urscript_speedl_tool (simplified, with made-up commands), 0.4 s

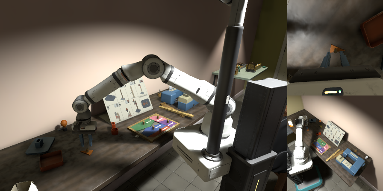R -286 558 754, 0 100 0, -100 0 -6, 30. Base. Camera 618, 0 36 93, 100 -1 0

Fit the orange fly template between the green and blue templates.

speedl(in_tool([-0.001, 0.000, 0.049, 0.00, 0.00, 0.00]), a=5)
rq_move(186)
set_base([0.000, 0.000, 0.000])
